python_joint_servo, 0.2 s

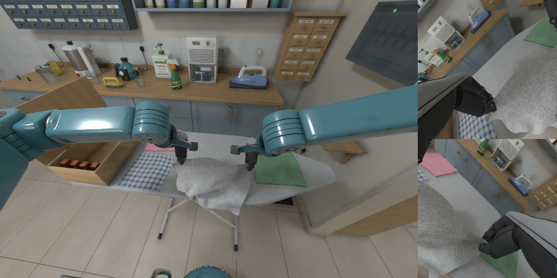R joints 118 30 -116 124 68 -70 99, 430 -97 1016, -14 0 -99, 99 -1 -14, 0, tips 15 39 124, 20 53 126, 4 53 124. L joints 90 42 -85 126 58 -90 83, 432 132 1016, -15 1 -99, -99 1 15, 0, tips 16 -40 125, 23 -51 126, 5 -48 125. Torso joints 334. Base. Head 6 43. Camera 141 8 1395, 73 7 -68, 10 -99 0
right.servo_j([2.058, 0.530, -2.017, 2.165, 1.184, -1.225, 1.734])
right.gripper.move(0.000)
right.move_thumb(0.015, 0.039, 0.124)
right.move_index(0.020, 0.053, 0.126)
right.move_middle(0.004, 0.053, 0.124)
left.servo_j([1.576, 0.729, -1.491, 2.203, 1.021, -1.570, 1.446])
left.gripper.move(0.000)
left.move_thumb(0.016, -0.040, 0.125)
left.move_index(0.023, -0.051, 0.126)
left.move_middle(0.005, -0.048, 0.125)
torso.move(0.334)
base.move(0.000, 0.000, 0.000)
head.move(0.101, 0.752)

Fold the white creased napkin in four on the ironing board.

right.servo_j([2.012, 0.512, -2.042, 2.112, 1.109, -1.204, 1.735])
right.move_thumb(0.016, 0.055, 0.118)
right.move_index(0.020, 0.042, 0.121)
right.move_middle(0.004, 0.050, 0.123)
left.servo_j([1.538, 0.723, -1.514, 2.149, 0.944, -1.514, 1.421])
left.move_thumb(0.017, -0.059, 0.118)
left.move_index(0.020, -0.039, 0.120)
left.move_middle(0.005, -0.043, 0.123)
